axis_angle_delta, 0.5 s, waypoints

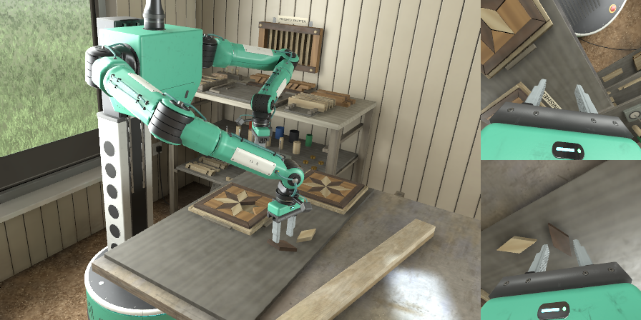R 693 -119 780, 0 0 -100, -26 -96 0, 50. L 375 246 852, 0 0 -100, -71 71 0, 60. Base. Camera 1193 -1166 1511, -50 78 -39, 83 56 5

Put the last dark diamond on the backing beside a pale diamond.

right position: 0.0 0.1 -2.1; rotation: -0.07 0.18 0.98 0.5
left position: 0.0 0.0 0.0; rotation: 0.99 0.14 0.03 0.1
base: 0.0 0.0 0.0
